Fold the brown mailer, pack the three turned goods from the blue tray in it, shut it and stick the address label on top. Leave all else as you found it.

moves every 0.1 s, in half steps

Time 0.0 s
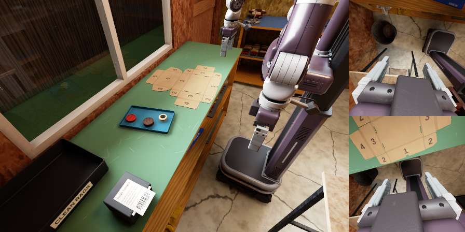C543 R565602484500600500551500586094e613494491 L558608339500600499552501586094e583498378

R502498501 L502498501
B501495500
R502500501 B503484500
B505474501
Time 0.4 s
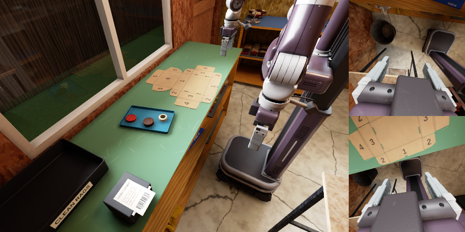C543 R566602487501600501551499586094e614494493 L559608341500600500552500586094e584498381

B505474501
B503484500
hold
hold
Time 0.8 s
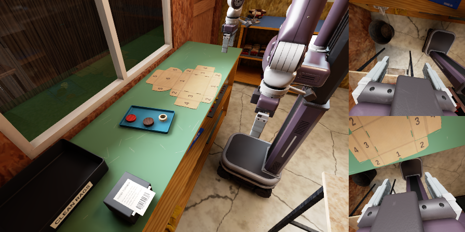C543 R569602496500600500551500586094e616494501 L562607350500600499552501586094e587499388

hold
hold
hold
hold
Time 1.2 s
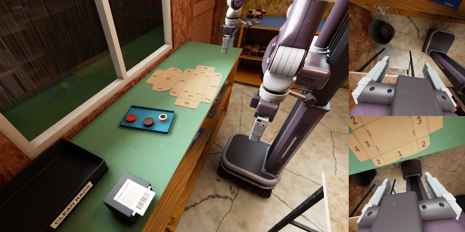C543 R568602493500600500551500586094e616494500 L562608347500600500552500586094e587498387

hold
hold
hold
hold
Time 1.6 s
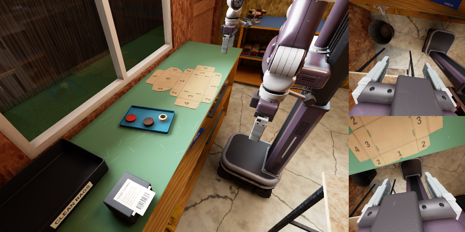C543 R568602493500600500551500586094e616494500 L562608347500600500552500586094e587499387

R505518519497518513460 L500508536500486500500
R509538537495536526460 L495522572499472502500
R511552551493550535465 L492532600497462500500
R510556553492554540500 L490534606498460499500
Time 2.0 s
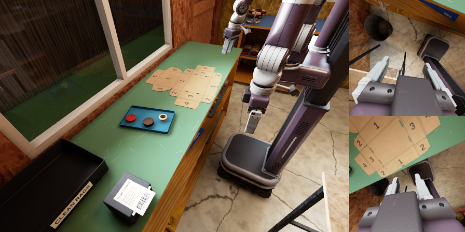C543 R570611501481598499571514569045e617495503 L560613363500600498532502595094e585498392

R509546544493546532500 L492530587500466500500
R507534533495534524500 L495522562502474501500
R507528528494528521500 L497518550502480501500
R508526526493526520500 L496516548500482503500
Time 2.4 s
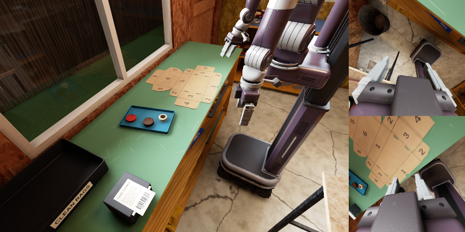C543 R571619508464593501582531548045e614498507 L558618376500600498514502599094e581498397

R508532532493530520500 L496518558500478503500
R512550547491544526500 L494526584500466503500
R514566561488558529500 L490536606499458502500
R512576570484568528500 L488540617500454503500
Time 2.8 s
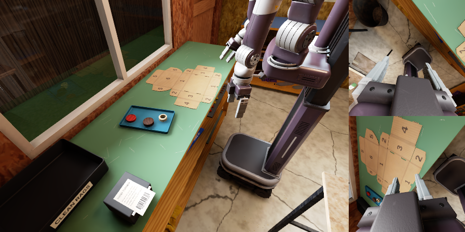C543 R573630518449586509586549514045e606509512 L556625395499600497488503599094e576500404

R512576570483568525500 L487540619502454504500
R515570562485560523500 L488540617502454504500
R515556549487548520500 L490542618502454504500
R511534531491530511500 L492542620504454505500
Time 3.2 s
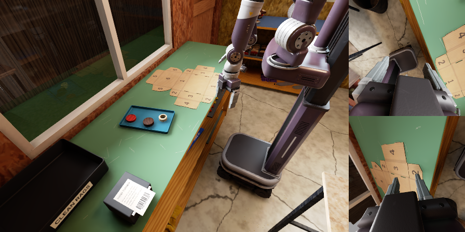C543 R574644530443579520575561475045e597528521 L552634419498600496455502589094e573508420

R506514515496514505500 L493544618505454504500
L491544617506454505500
L488544617506452505500
L488542617508452503500
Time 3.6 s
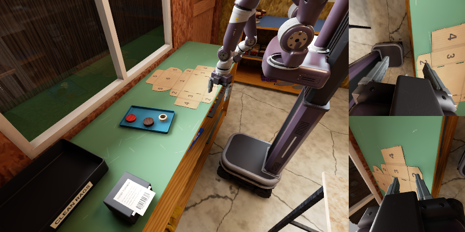C543 R575645531443579522574561472045e597531522 L549643444496600497427499568094e574519436

L491542617508454503500
L491540614506456502500
L490536606506460502500
L492528582506468502500
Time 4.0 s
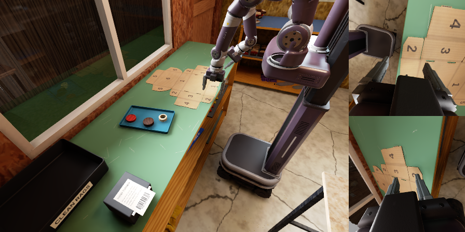C543 R575645531443579522574561472045e597531522 L547652467495600499410496542094e572529450

L496518555506478502500
hold
L500500507
hold
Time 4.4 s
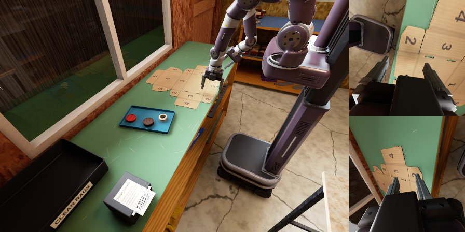C543 R575645531443579522574561472045e597531522 L547653472494600500407495536094e572532454

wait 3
R503498500 L503498500
hold
R503498500
hold
L501498498
hold
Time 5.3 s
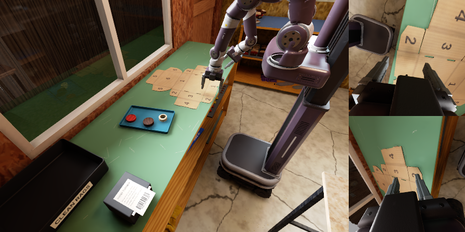C543 R575645531443579522574561472045e597531522 L547653472494600500407495536094e572532454

L502510501497500498500
L499524504495500494500
L499534504493500492500
L499534502495500494500
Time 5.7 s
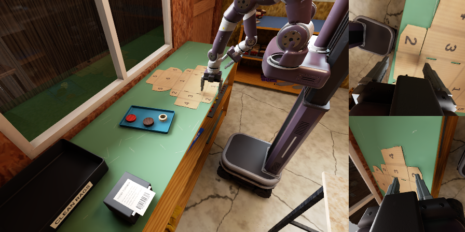C543 R575645531443579522574561472045e597531522 L546658473498600497407500536094e569537457

L500524500
L503514500
hold
hold
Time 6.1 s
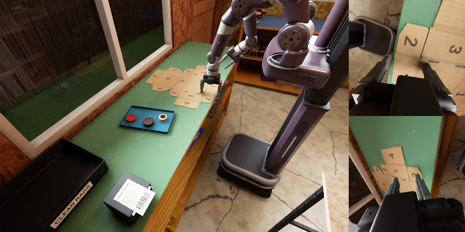C543 R575645531443579522574561472045e597531522 L546661473499600497407500536094e568540458

hold
L503506500500500497482
hold
hold
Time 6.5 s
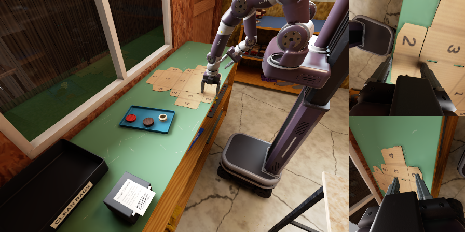C543 R575645531443579522574561472045e597531522 L545661473498600497407499536076e568540457

hold
L505504496
hold
L505504496498502499500
L505506496502502501500
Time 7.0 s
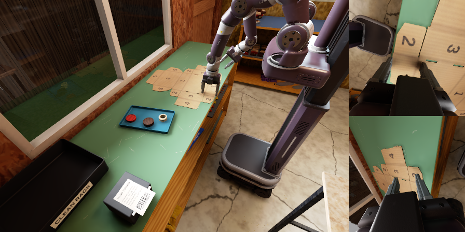C543 R575645531443579522574561472045e597531522 L545661473498600498407499536076e568540457

L505506496502502504500
L505508496502500504500
hold
hold
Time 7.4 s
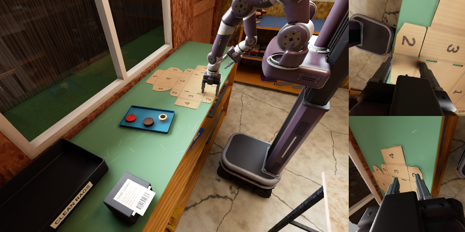C543 R575645531443579522574561472045e597531522 L546661473497600499407497536075e568539457

R503500500500500503500 L505506496497500498497
R504502498504500505500 L505504496493500492500
R505502496504500508500 L504500498489500489500
R504502498504500508500 L504498498487500485497
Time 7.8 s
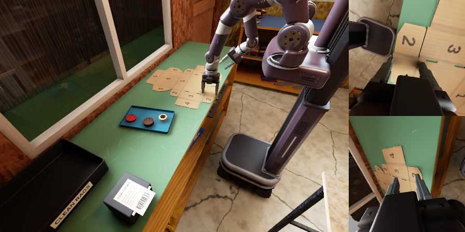C543 R576645530440576523571565473045e596533521 L545660473503600494407505536070e567540458

R506504499502502507500 L504498498486500482500
R504504498502502507500 L504498498487500480497
R505504496503500510500 L504498498491498483500
R507504498503500510500 L505500496491498486497
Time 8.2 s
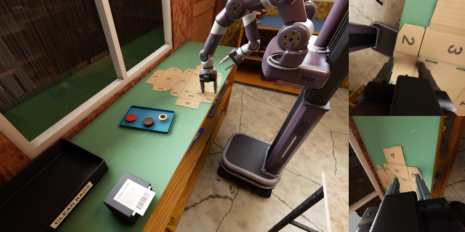C543 R576647530435572525567569474045e595538521 L545659473515598487408519534064e564542460

R507504498504500508500 L505500496493500487500
R507504498504500508500 L505500496495500486497
R504504498504500508500 L504500498495498486500
R502504497502500507500 L502500497495498486497
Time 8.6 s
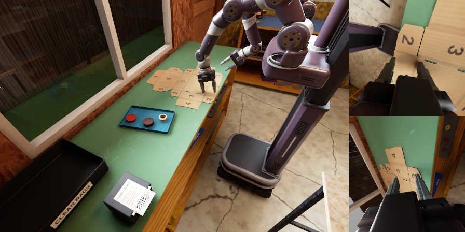C543 R577648530432568527563573475045e595543520 L545658474523596483410528533058e561544461

R501504498 L502498497495500486500
R498502499 L502498497497500488497
R497502500 L502498497497498488500
R496504502 L502498497497498488497
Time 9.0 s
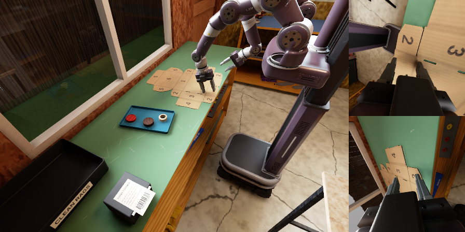C543 R576649530431567527562574476045e595545520 L545658474532593482412536532052e558547461

R492508504 L502500497497500490500
R486514505 L504500498498500493497e485508506
R480520507 Le487502507
R474524511 L502500497498500499497
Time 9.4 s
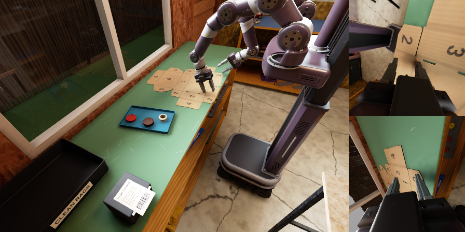C543 R573653531431567527563574476045e594547521 L545658473536592481414540532046e556548462

R480520510 L502500497498500499500
R488512506 L504500498498500499497
R493506502 L504500498
L503498500500500500497
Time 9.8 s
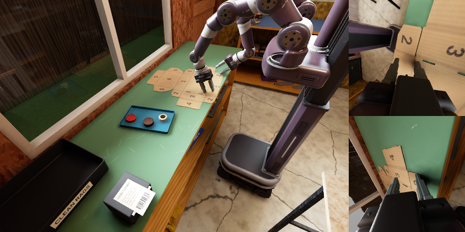C543 R570655533431567527562574476045e593550522 L545658473536591481414541531039e556548462

hold
L501498498500500500497
R503498500
L501498498500500500497
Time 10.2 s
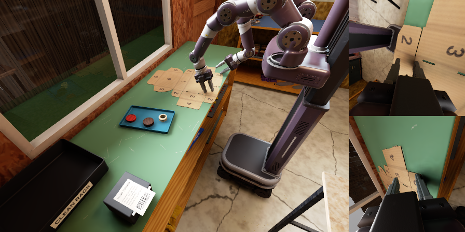C543 R570655533431567527563574476045e593550522 L545658473536591481414541531033e556548462

hold
L502498501500500500497
hold
L503500500500500500497
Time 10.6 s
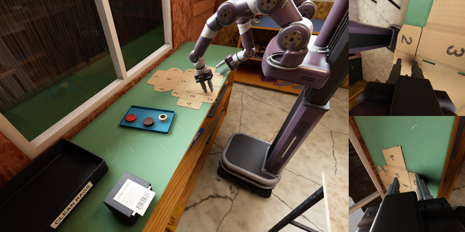C543 R570655533431567527563574476045e593550522 L545658473536591481414541531027e555548462

hold
L501498498502500501497
hold
L501498498500500500497
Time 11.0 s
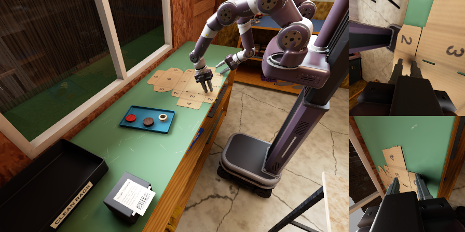C543 R570655533431567527562574476045e593550522 L545658473536591481414540532021e556548462

hold
L503500500500500500497
hold
L503498500499500502497
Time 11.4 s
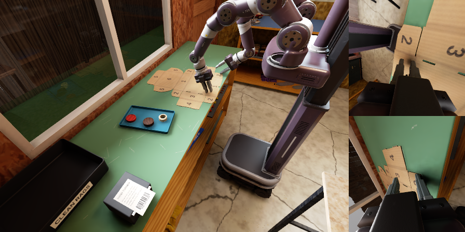C543 R570655533431567527563574476045e593550522 L545658473536591481414541531015e556548462

hold
L500498500500500500497
hold
L501498498500500500497
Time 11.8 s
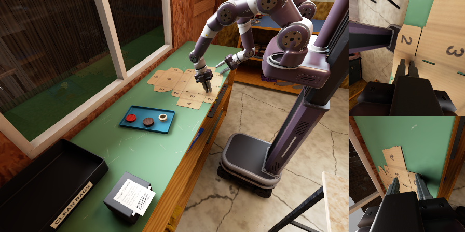C543 R570655533431567527563574476045e593550522 L545658473536591481414541531009e556548462

hold
L503498500500500500497
hold
R503498500 L503498500500500500540
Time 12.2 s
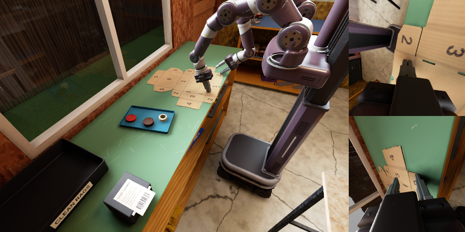C543 R570655533431567527563574476045e593550522 L545658473536591480414541531002e556548462

R511490496 L501488498502500501540
R520478490 L503478500502500504540
R527466488498500493500 L507476498508500516540
R530460490493498482500 L511482496514500531540
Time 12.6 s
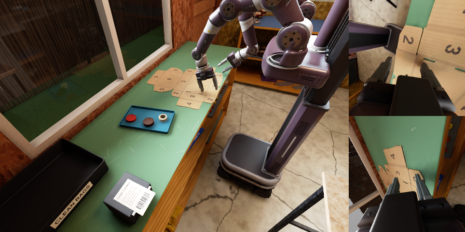C543 R574650531433570526565571475045e594545521 L545654473528595484411532533090e558543461

R525462494491498478500 L515492494523498545514
R517470498493498480500 L515498494527500556500
R510482497495498486500 L514500495524500551500
L511498499519500535500
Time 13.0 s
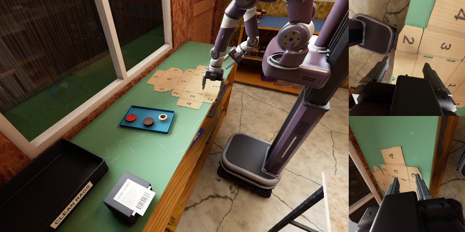C543 R577645530442578522574562473045e597532522 L549654472493600501406493535094e570532456

L504498501509500517500e528498486
L502500501504500505500
hold
hold
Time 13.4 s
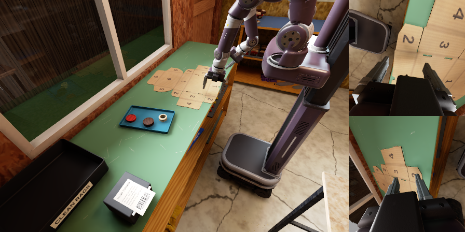C543 R577645531442579521574562473045e597532522 L549654472489599505407488534094e573531455

L503516500
L503532500
L503538500
L501534498
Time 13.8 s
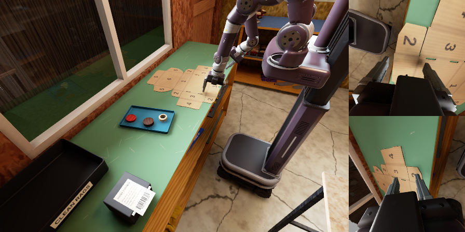C543 R577645531442579522574562473045e597532522 L549661472489599504407488534094e573537455

L501524498
L503514500
L503508500
hold
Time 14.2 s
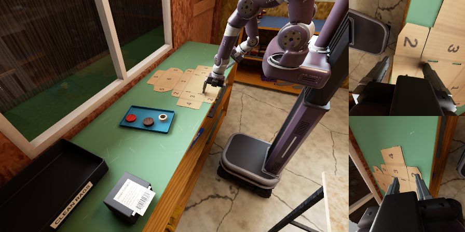C543 R577645530442579522574562473045e597532522 L549663472488599505407487534094e573540455

hold
L503504500500500497483
hold
hold
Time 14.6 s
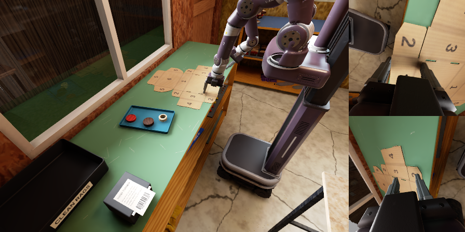C543 R577645531442579522574562473045e597532522 L548662473488599505407486534079e573540455

hold
hold
R503500500500500503500 L506502495493500492500
R503502500502500504500 L508500496490500487500
R504502498502500507500e500508497 L506500495488500483500e454490538
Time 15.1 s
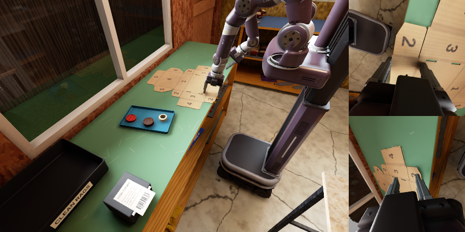C543 R577645531441578522573563473045e597533522 L548662473491600502407491534078e570539457

R504502498502500507500 L505498496486500482497
R504504498504500508500 L505498496485500481500
R507504498504500508500 L505498496485498481500
R505502496503500510500 L504498498485498481500
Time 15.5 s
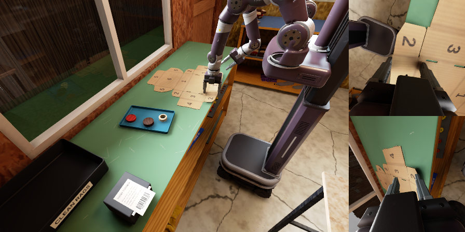C543 R578646530437574524569567475045e597537522 L548660473503600494406505534076e564537462

R504504498503498510500 L504498498483498479500
R504504498504498508500 L502498497486498479500
R506502499502500507500 L502500497487498480497
R504502498502500507500e494522501 L502500497490498480500
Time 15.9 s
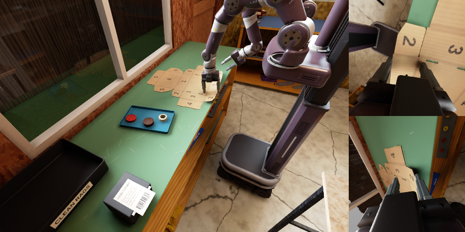C543 R579647530432569525565572476045e597542522 L548659473515598485407519533076e561539464

R504504498502500507500e492524501 L502500497492496481500
R500504500 L502502497493496482500
R497504500 L501502498495496481500
R494504501 L501500498495498481500
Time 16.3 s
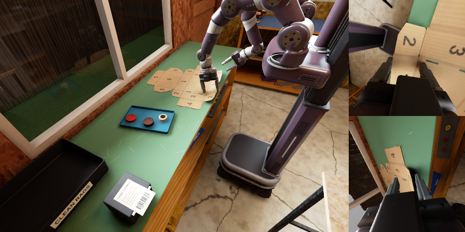C543 R579648530430567525563574477045e595545522 L548658473526595483410530531074e558542464

R494504501 L501500498495498481497
R492508504 L501502498497498480500
R486514505 L501502498497498480500
R478520509 L501502498498498483500
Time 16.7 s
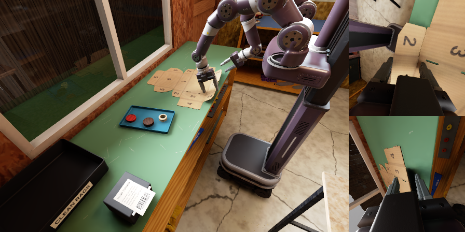C543 R577651531430567525563574477045e595547523 L547657473537591481414541530073e555545463

R474524511 L501504498498498486497e479520501
R478520509
R485514503 L502508497499500494500
R492506501
